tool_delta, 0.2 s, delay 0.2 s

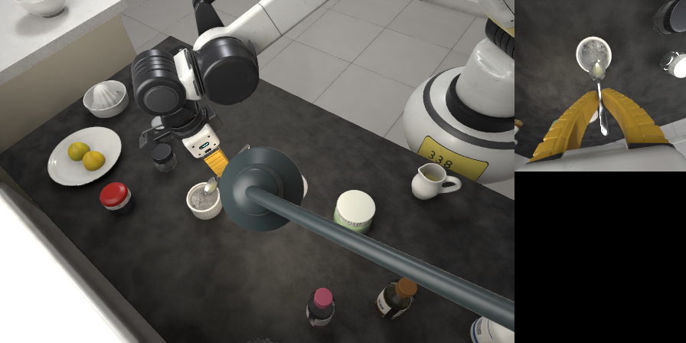R -117 569 401, 21 97 8, -48 3 88, 5. Camera 666, -7 82 57, 100 9 0

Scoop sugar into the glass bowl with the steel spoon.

R519502521500489500495
